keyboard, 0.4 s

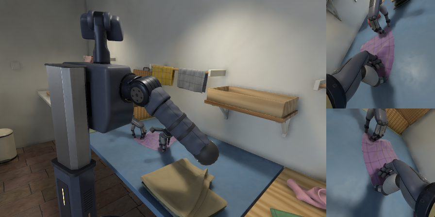R 25 539 1000, -1 100 4, -23 -4 97, 31, tips 15 24 125, 21 70 125, 4 70 125, -12 71 122, -27 72 109. L -146 540 1146, 4 100 -1, -97 4 23, 31, tips 15 -24 124, 21 -70 126, 4 -70 125, -13 -70 122, -28 -72 109. Base. Camera 556, 1 27 96, 100 -5 0

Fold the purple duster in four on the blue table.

R> f4 s1 x1 thumb 0 2 1 index 0 -2 0 middle 0 -3 0 ring 0 -4 0 little 0 -2 0 L> f1 x2 thumb 0 -3 0 index 0 3 0 middle 0 2 1 ring 0 4 0 little 0 2 0
